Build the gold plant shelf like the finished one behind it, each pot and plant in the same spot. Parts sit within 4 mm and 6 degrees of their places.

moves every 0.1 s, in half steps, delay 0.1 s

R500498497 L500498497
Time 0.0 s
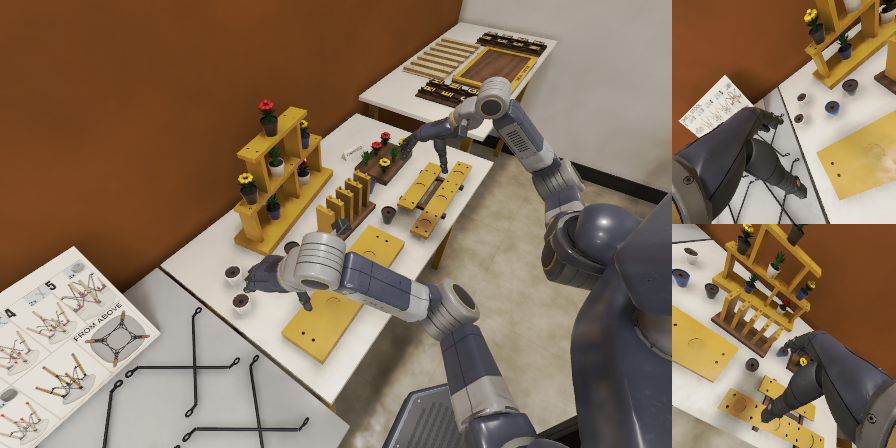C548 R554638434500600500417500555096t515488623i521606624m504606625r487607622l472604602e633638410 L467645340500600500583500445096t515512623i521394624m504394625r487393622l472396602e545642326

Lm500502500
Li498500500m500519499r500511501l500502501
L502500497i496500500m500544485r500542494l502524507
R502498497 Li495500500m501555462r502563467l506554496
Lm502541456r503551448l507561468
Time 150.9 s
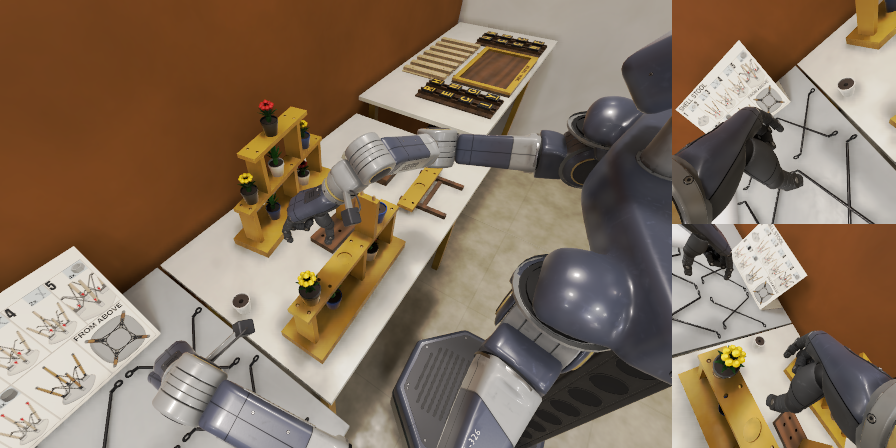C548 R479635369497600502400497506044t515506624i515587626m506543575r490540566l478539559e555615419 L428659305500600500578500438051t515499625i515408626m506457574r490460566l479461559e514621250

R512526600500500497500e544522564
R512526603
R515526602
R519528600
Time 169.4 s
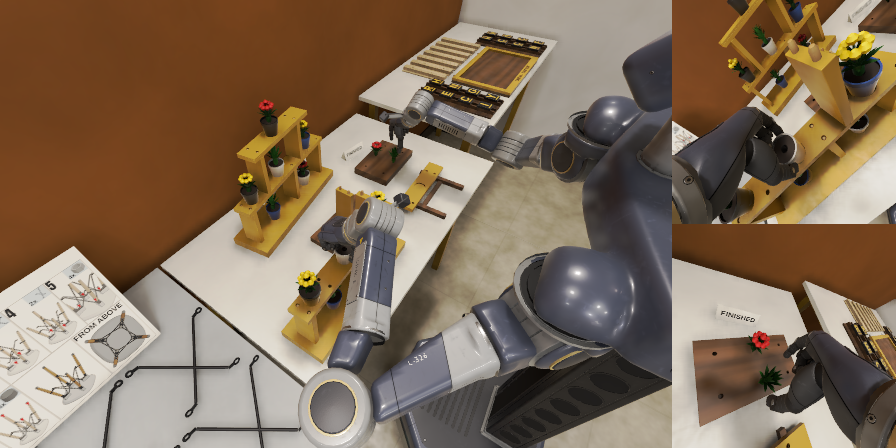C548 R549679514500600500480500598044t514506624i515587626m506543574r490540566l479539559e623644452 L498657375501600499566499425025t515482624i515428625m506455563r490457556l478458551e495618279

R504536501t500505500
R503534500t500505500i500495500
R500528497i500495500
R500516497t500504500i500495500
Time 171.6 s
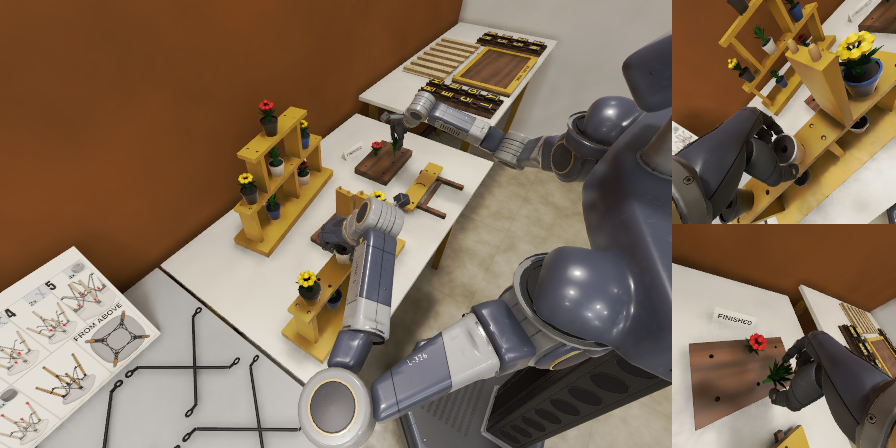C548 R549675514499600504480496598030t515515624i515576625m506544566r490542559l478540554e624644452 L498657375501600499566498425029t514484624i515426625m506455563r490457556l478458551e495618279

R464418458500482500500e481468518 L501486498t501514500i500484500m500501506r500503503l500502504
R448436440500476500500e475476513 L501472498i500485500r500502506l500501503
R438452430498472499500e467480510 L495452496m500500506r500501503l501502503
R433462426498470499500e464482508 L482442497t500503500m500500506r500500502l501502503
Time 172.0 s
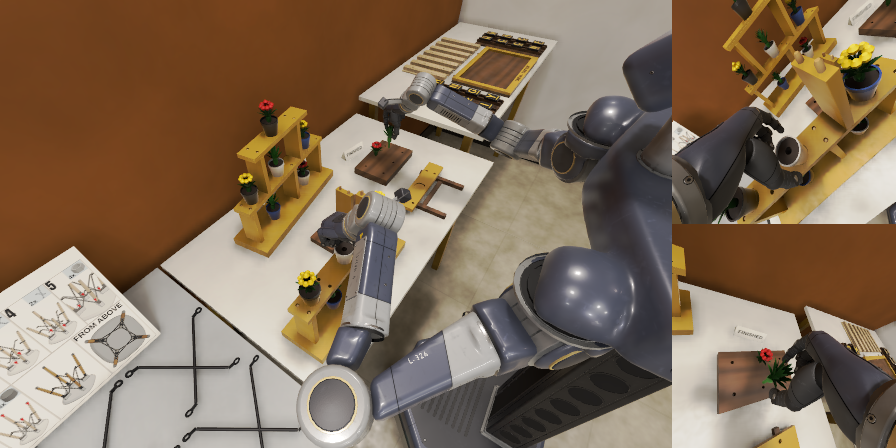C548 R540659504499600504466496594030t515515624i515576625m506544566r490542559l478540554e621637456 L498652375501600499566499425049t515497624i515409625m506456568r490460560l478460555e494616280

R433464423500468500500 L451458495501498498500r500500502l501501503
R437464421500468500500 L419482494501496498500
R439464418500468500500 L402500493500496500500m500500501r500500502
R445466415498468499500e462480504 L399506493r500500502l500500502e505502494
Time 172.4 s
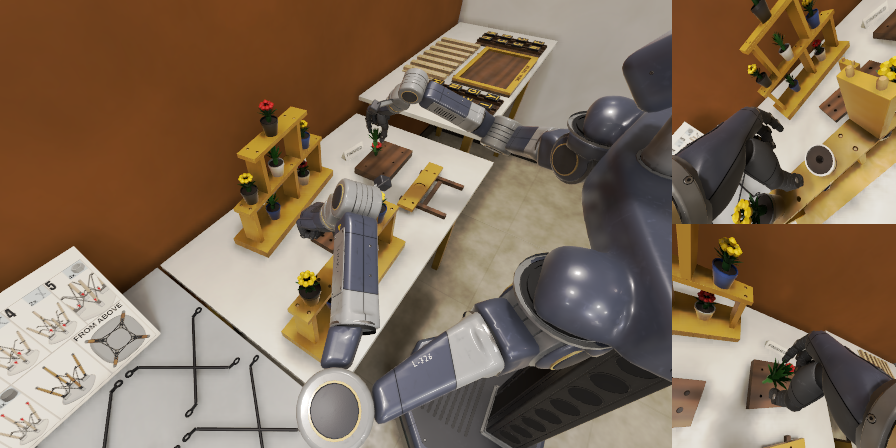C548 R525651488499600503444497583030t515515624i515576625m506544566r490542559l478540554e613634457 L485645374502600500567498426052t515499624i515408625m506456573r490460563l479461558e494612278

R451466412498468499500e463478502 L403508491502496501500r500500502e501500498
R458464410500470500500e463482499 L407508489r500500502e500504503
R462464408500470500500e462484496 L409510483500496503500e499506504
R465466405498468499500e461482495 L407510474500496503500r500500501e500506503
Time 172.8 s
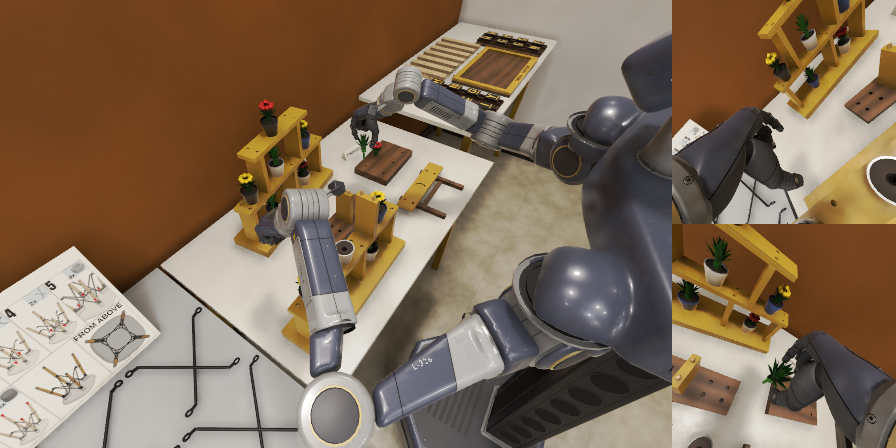C548 R516644471499600503428497570030t515515624i515576625m506544566r490542559l478540554e605630457 L466647373502600500569498427052t515499624i515408625m506456574r490460565l478462560e494613277

R466466403498468499500e458482493 L408512462502496501500e501506498
R467466404500470500500e456482492 L413512453500494500500
R467466404499470502500e453480489 L418512442500494503500
R470466404497470500500e451478485 L426514433500496503500
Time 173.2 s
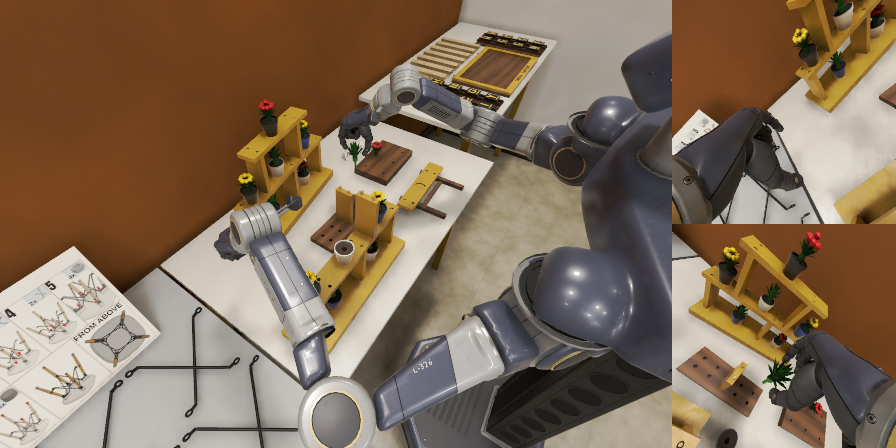C548 R507636447499600502412498548030t515515624i515576625m506544566r490542559l478540554e596626456 L443650364502600499572498430052t515499624i515408625m506456574r490460566l478461560e495614277

R473466404498470499500e452478483 L434514424500494503500
R477466402498470499500e450478479 L444514419500494503500
R483468401498470499500e451478478 L457514412500494500500
R488468400500472500500e453476476 L470512404500494500500
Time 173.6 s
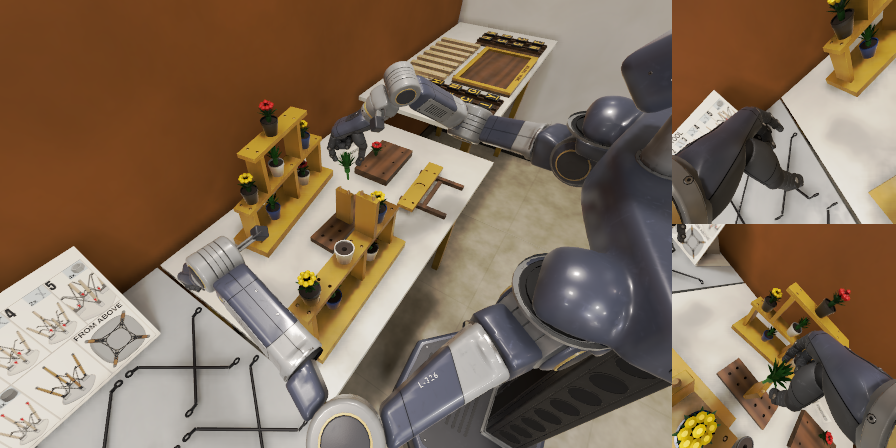C548 R500629426499600501404499527030t515515624i515576625m506544566r490542559l478540554e585621452 L428654347501600500574499433052t515499624i515408625m506456574r490460566l478461560e497616272

R494468400500472500500 L487512402
R497468399498472499500 L498512400499496502500
R498470398498474499500 L508510400499496502500
R500472399499474502500 L514510403500496500500e543516450
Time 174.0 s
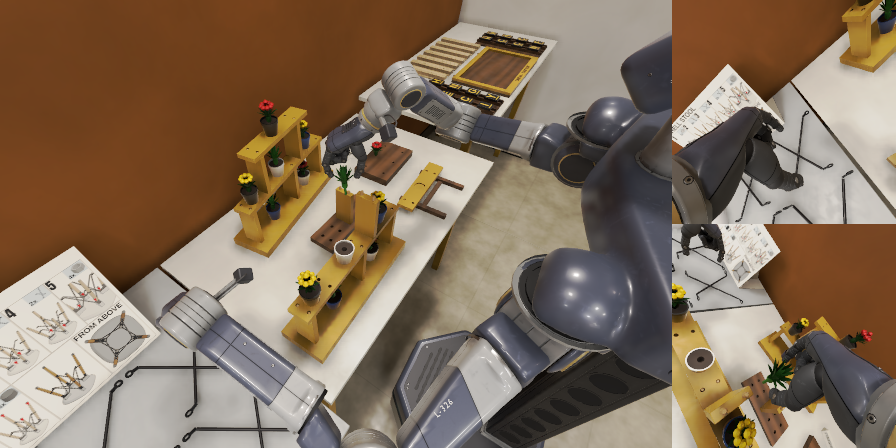C548 R498622403500600501400500506030t515515624i515576625m506544566r490542559l478540554e575616446 L425657325500600500577500436052t515499624i515408625m506456574r490460566l478461560e504620262

R501472400499474502500 L515508415500496500500e538506456
R501478403498474499500 L514506433
R502512416498478499500 L511504453
R502548436499482502500e487524477 L508502470500498500500
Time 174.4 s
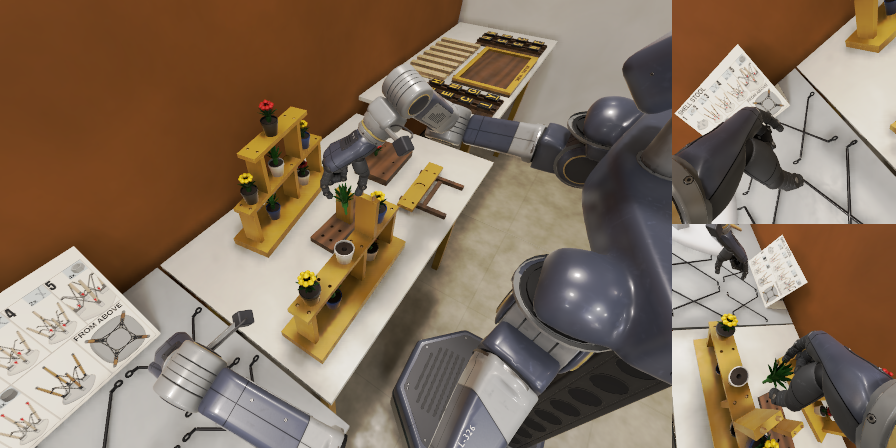C548 R498618381500600501401500486030t515515624i515576625m506544566r490542559l478540554e565611437 L428659307500600500578500437052t515499624i515408625m506456574r490460566l478461560e512622252

R501566466499490502500e504536495 L504500488
R502566491
R503550502
R503530502500500500500 L503496500
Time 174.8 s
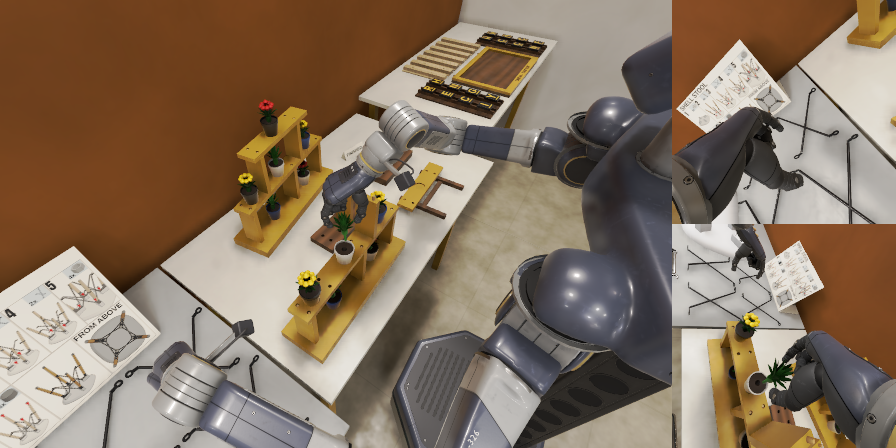C548 R498632375500600500402500480030t515515624i515576625m506544566r490542559l478540554e565618435 L428659305500600500579500438052t515499624i515408625m506456574r490460566l478461560e514623250

R504514501
hold
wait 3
Rt499506500i501494500
L503498502
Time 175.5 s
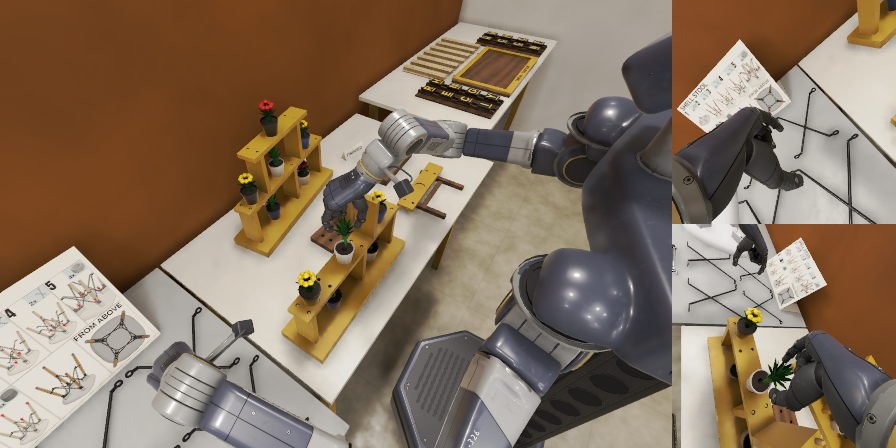C548 R498635375500600500402500480030t515515624i515576625m506544566r490542559l478540554e566621435 L428659305500600500579500438052t515499624i515408625m506456574r490460566l478461560e514623250

R503498502 L505496504
hold
hold
R504500501 L503498500
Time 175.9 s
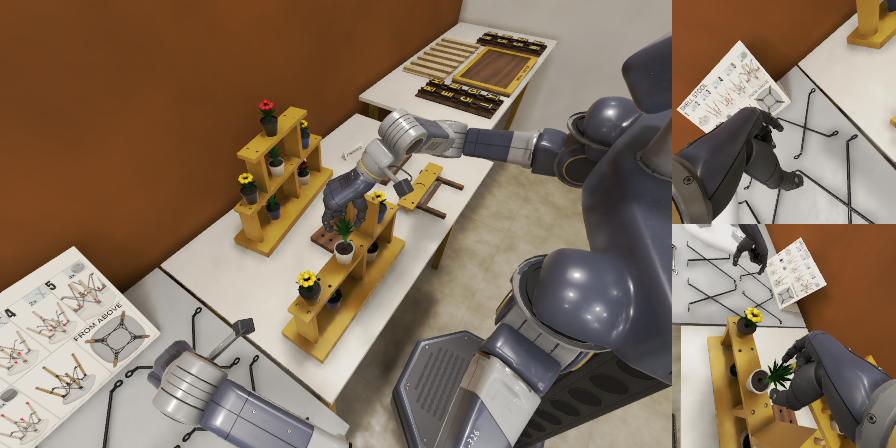C548 R498634375500600500402500480030t514515624i515576626m506544566r490542559l478540554e566621435 L428659305500600500579500438052t515499624i515408625m506456574r490460566l478461560e514623250

hold
R503500502497500500500
R502502501496500502500
R502504501493500502500
R502506504489500504500
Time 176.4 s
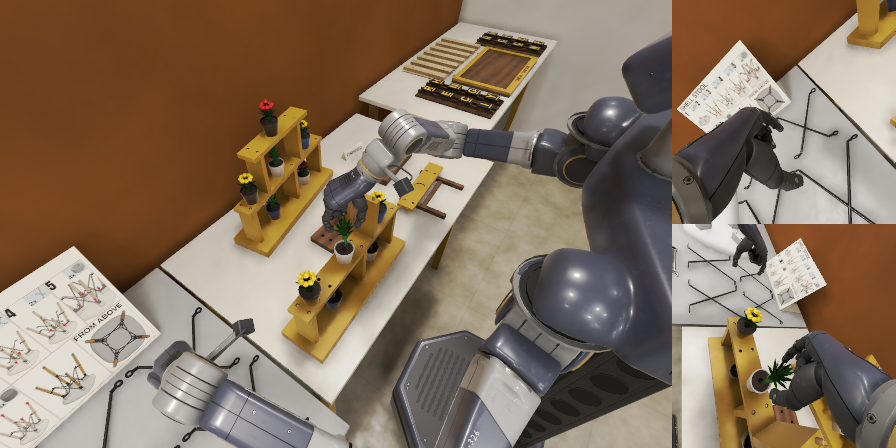C548 R498635375499600499402499480030t514515624i515576626m506544566r490542559l478540554e566622435 L428659305500600500579500438052t515499624i515408625m506456574r490460566l478461560e514623250

R502514504490500503500t502506499
R500528503
R502532501499500502500
R503528500
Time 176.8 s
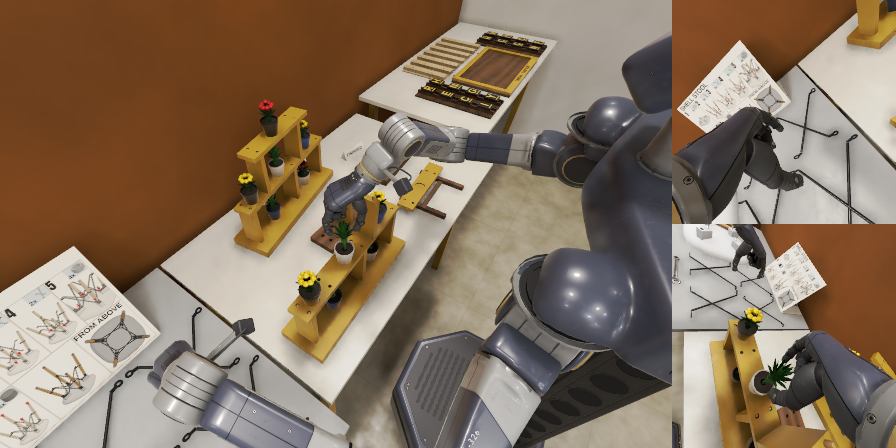C548 R497639375498600493402497480029t515516624i515576626m506544566r490542559l478540554e569627436 L428659305500600500579500438052t515499624i515408625m506456574r490460566l478461560e514623250

R504522501
R504514501
R503508500
hold
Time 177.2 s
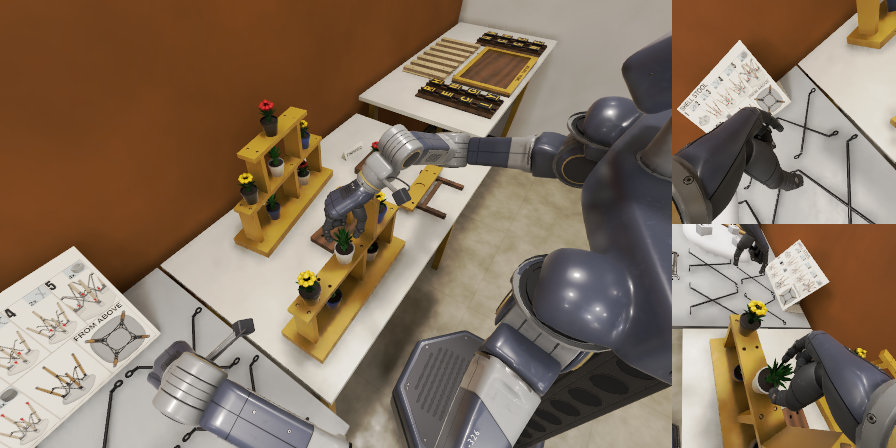C548 R497644375497600493402496480029t515516624i515576626m506544566r490542559l478540554e571631436 L428659305500600500579500438052t515499624i515408625m506456574r490460566l478461560e514623250

hold
hold
Rt500503500i501497500
Rt500501500i500500501
Rt500498500i500501500
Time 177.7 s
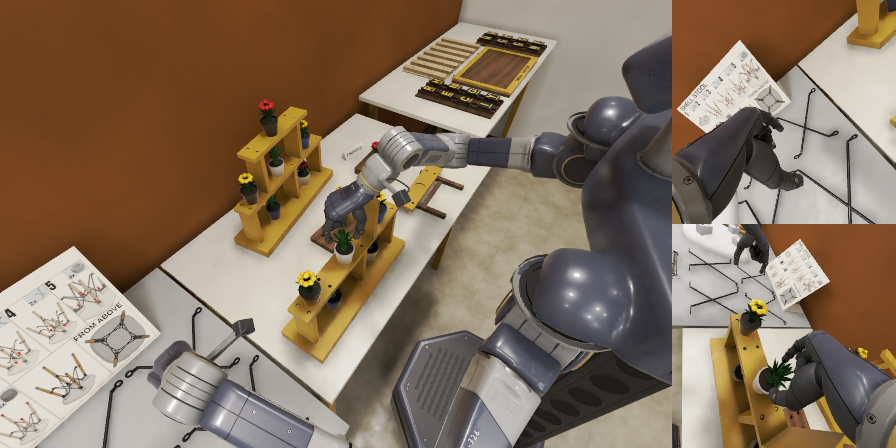C548 R497644375497600493402496480030t515515624i515577626m506544566r490542559l478540554e571631436 L428659305500600500579500438052t515499624i515408625m506456574r490460566l478461560e514623250

Rt500497500i500502500
Rt500496500i500504499
Rt500492500i500509499m500500502r500500502l500500501
Rt500485500i500515499m500499505l501499503
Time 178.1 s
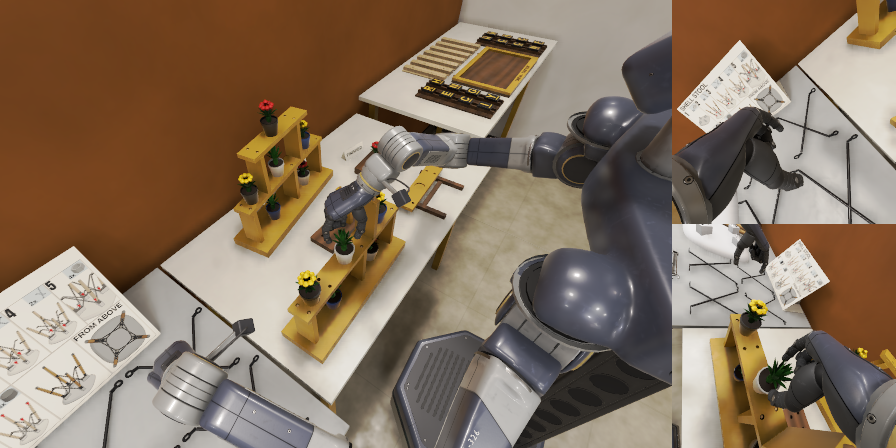C548 R497644375497600493402496480035t515512624i515580626m506544566r490542559l478540554e571631436 L428659305500600500579500438052t515499624i515408625m506456574r490460566l478461560e514623250

Rt500489500m500500506l501498503
Ri500507500m500500505r500500502l501498503
Rm500500503r500500502l500500502
Rt500499500l500500502
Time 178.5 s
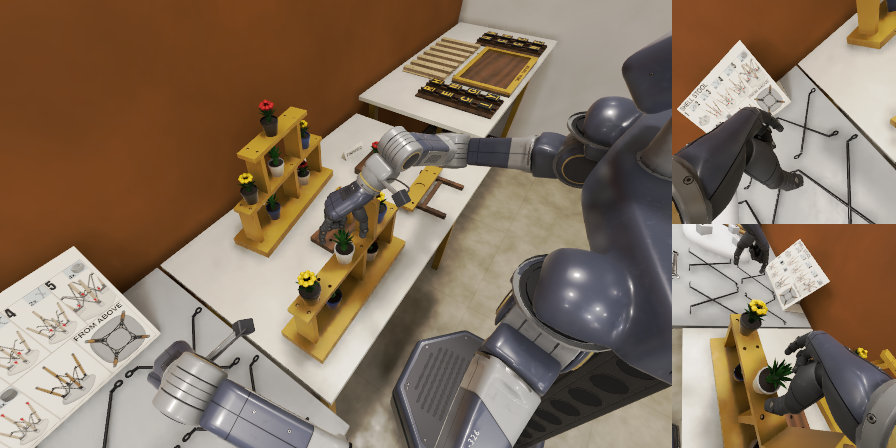C548 R497644375497600493402496480054t515500624i515594625m506544573r490542562l479538557e571631436 L428659305500600500579500438052t515499624i515408625m506456574r490460566l478461560e514623250

Rm500500501r500500502
Rr500500502l500500502
hold
R503490502r500499501
R503478502r500499501
R503460500e489472504
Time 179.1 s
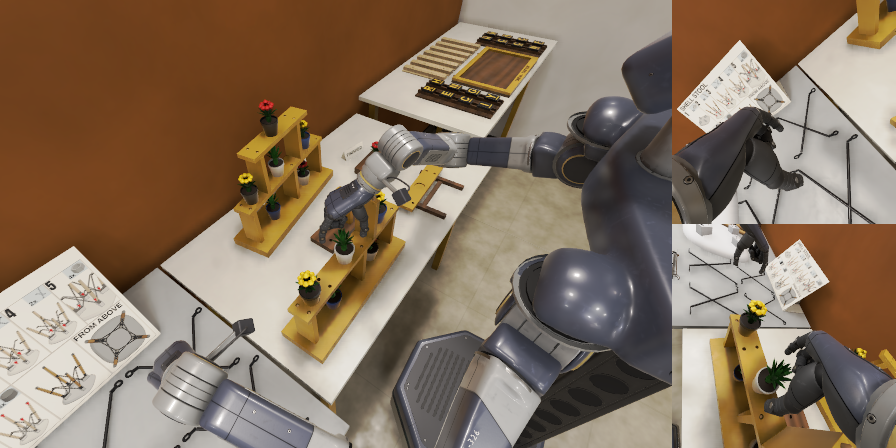C548 R497643376497600493402496480055t515499624i515594625m506544574r490541565l478539560e571630436 L428659305500600500579500438052t515499624i515408625m506456574r490460566l478461560e514623250

R503442500r500499501
R497430513500504500500
R489428534500508500500
R476450557501514498500
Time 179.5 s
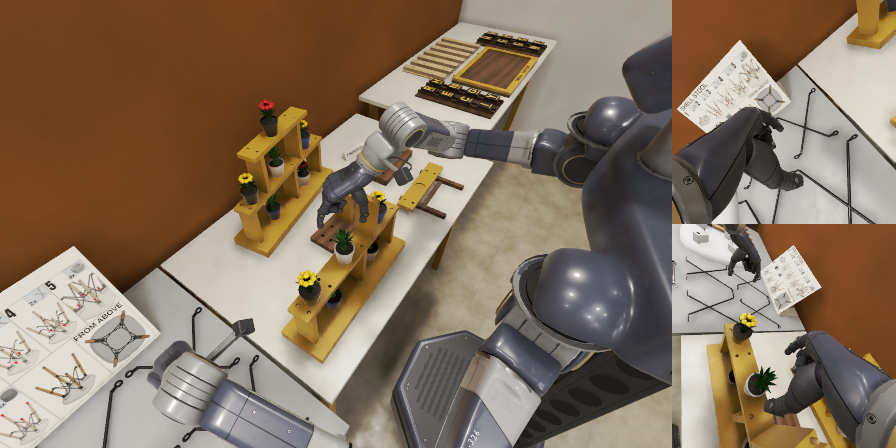C548 R496630377497600493402496482055t515499624i515594625m506544574r490540566l478539560e568623437 L428659305500600500579500438052t515499624i515408625m506456574r490460566l478461560e514623250

R468488578501518498500
R465514589501522498500e517500518
R467522593501524498500e518502519
R472526592503526500500e518506516
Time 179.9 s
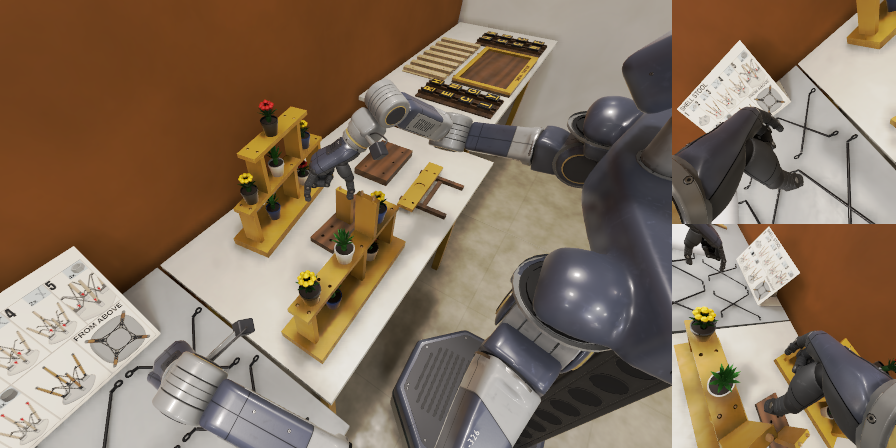C548 R489628395498600494400498496055t515499624i515594625m506544574r490540566l478539560e569619439 L428659305500600500579500438052t515499624i515408625m506456574r490460566l478461560e514623250

R479528590503528500500e519506517
R488530591501530498500
R497532593503532500500
R506534590503532500500
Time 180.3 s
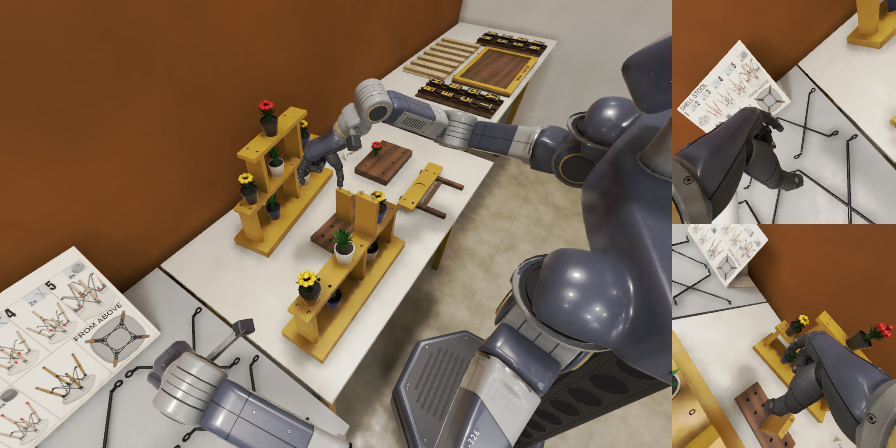C548 R484635415498600496402499518055t515499624i515594625m506544574r490540566l478539560e573620443 L428659305500600500579500438052t515499624i515408625m506456574r490460566l478461560e514623250

R515534585504534498500
R529534578504534498500
R544534567502534497500e538520519
R557540554501534498500e545526520
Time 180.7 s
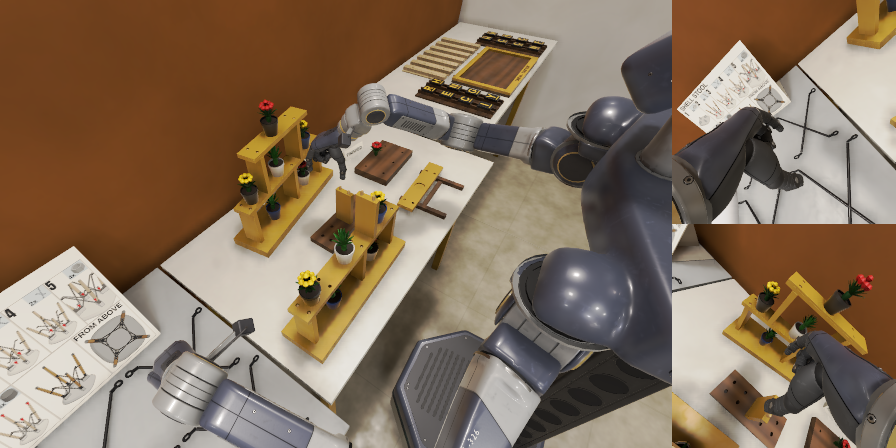C548 R489643433499600498409500542055t515499624i515594625m506544574r490540566l478539560e579624447 L428659305500600500579500438052t515499624i515408625m506456574r490460566l478461560e514623250

R563548546503532500500e546534515
R550556533504524498500
R526560515501512498500
R509554505
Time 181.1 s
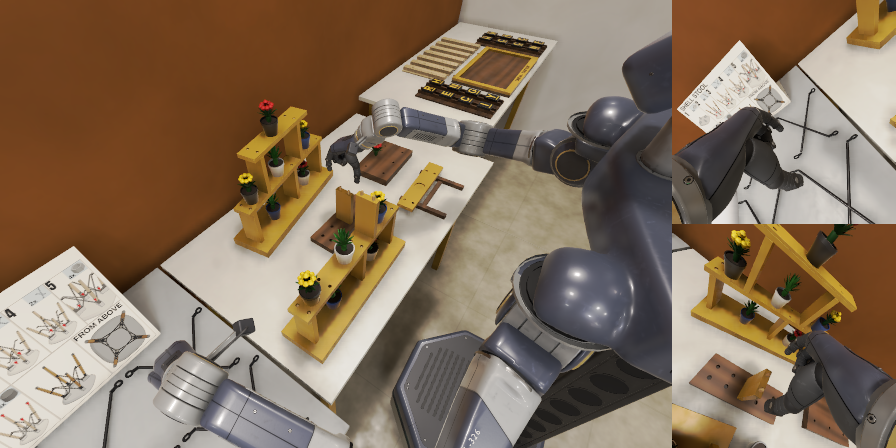C548 R499654442499600500420499560055t515499624i515594625m506544574r490540566l478539560e590632450 L429659305500600500579500438052t515499624i515408625m506456574r490460566l478461560e514623250

R503540500
R503520500
R503508500
hold
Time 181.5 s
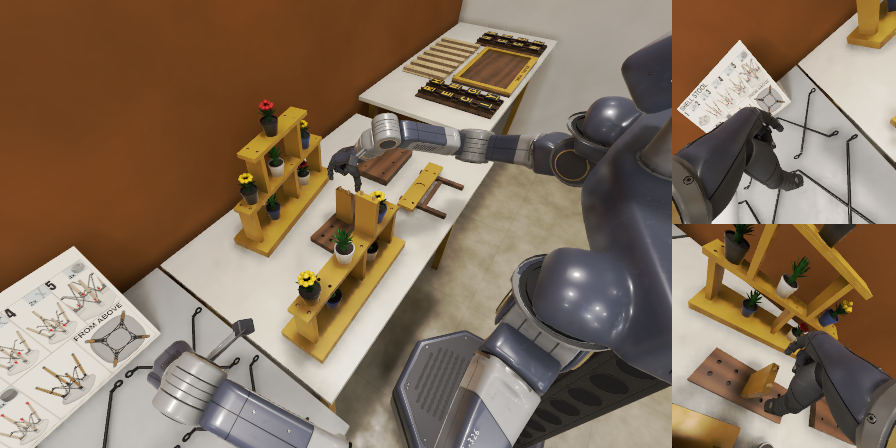C548 R500662442500600500420500560055t515499624i515594625m506544574r490540566l478539560e592637449 L428659305500600500579500438052t515499624i515408625m506456574r490460566l478461560e514623250

hold
hold
R502514501500502500500t500506500i500495500
R502532501
R503540500500502500500t500506500i500495500e506512495
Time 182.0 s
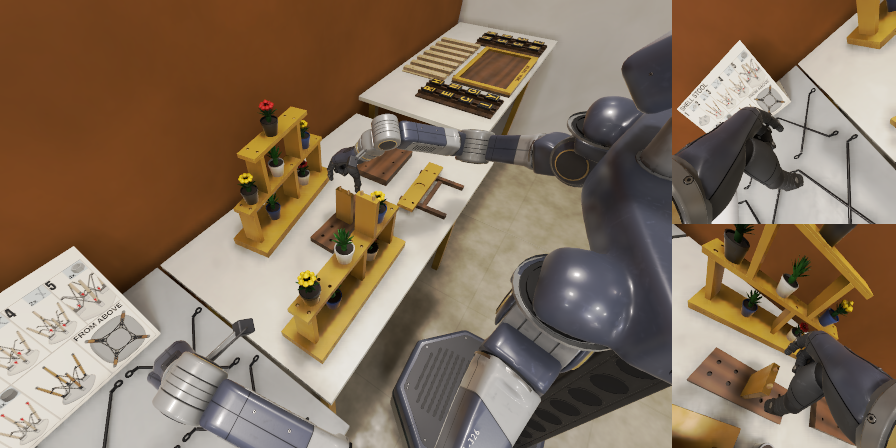C548 R500663442500600500421500561053t515500624i515593625m506544574r490540566l478539560e592638448 L428659305500600500579500438052t515499624i515408625m506456574r490460566l478461560e514623250

R503536500t500505500i500495500
R504528501t500505500i500495500
R503518500t500505500i500495500
R503508500t500505500i500495500
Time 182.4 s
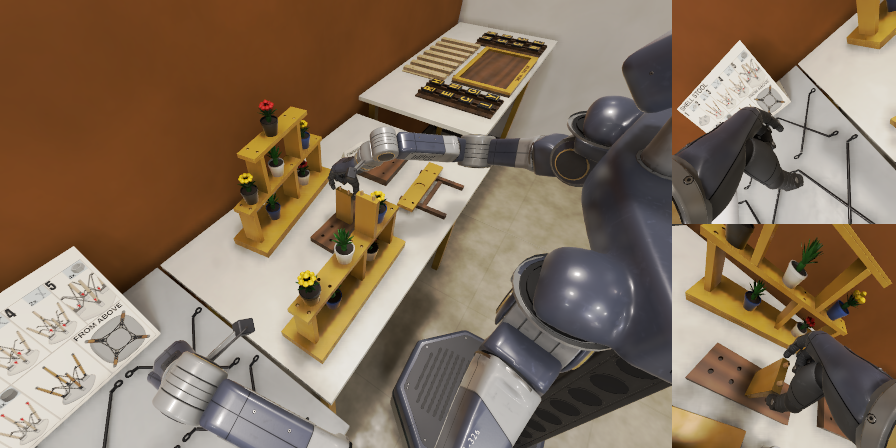C548 R500671442500600500421500562042t515507624i515586625m506544574r490540566l478539560e594641447 L428659305500600500579500438052t515499624i515408625m506456574r490460566l478461560e514623250

Rt500504500i500495500
Rt500504500i500495500
Rt501500500i500499500
Rt501507500i501493500m500500499r500500499l501501499
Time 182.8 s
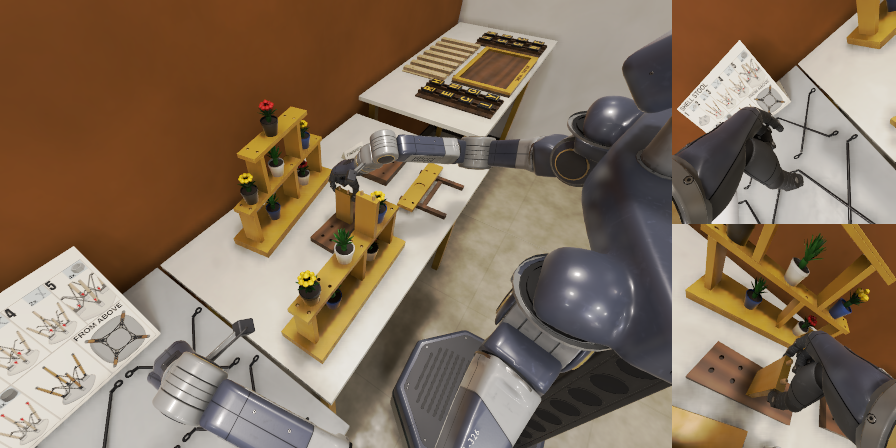C548 R500672442500600500421500562036t515511624i515581625m506544574r490540566l478539560e594641447 L428659305500600500579500438052t515499624i515408625m506456574r490460566l478461560e514623250

Rt501515499i501486499m500500497r500500497l501500497
Rt501520498i502482498l501500497
Rm500500497r500500497l501500497
Rt501521497i502480497m500500497r500500497l501500497
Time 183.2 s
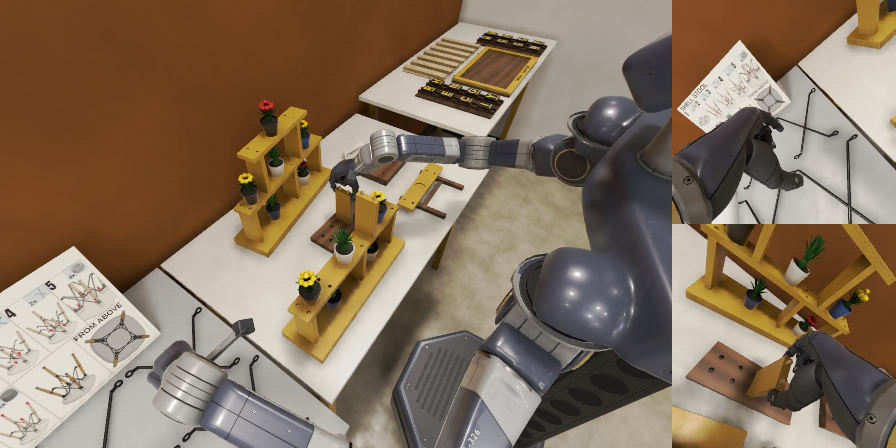C548 R500672442500600500421500562034t515512625i516580626m506544571r490540563l479539557e594641447 L428659305500600500579500438052t515499624i515408625m506456574r490460566l478461560e514623250

Rm500500497
Rt501520497m500500497r500500497l500500498
Rm500500497l500500498
R502496501m500500497r500501497l500500498
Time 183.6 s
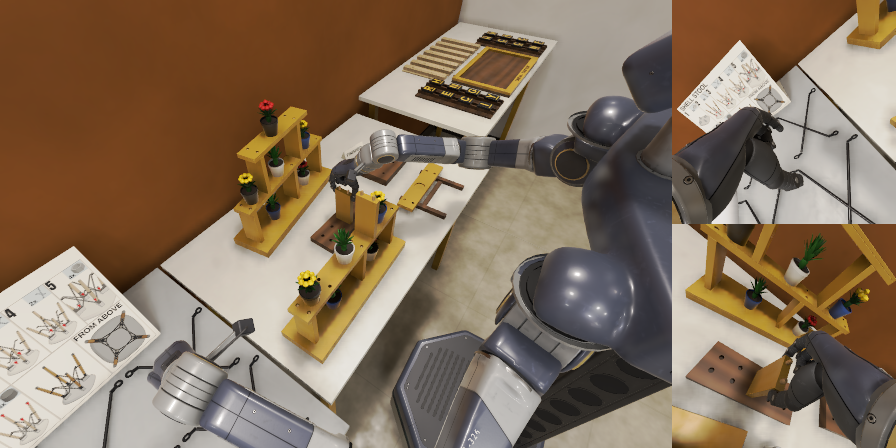C548 R500672442500600500421500562034t515513625i516580626m507544567r490540560l479539554e594641447 L428659305500600500579500438052t515499624i515408625m506456574r490460566l478461560e514623250

R502484501
R500468500m500500497l500501499
R495448494
R483436482m500501498r499501499l500501499
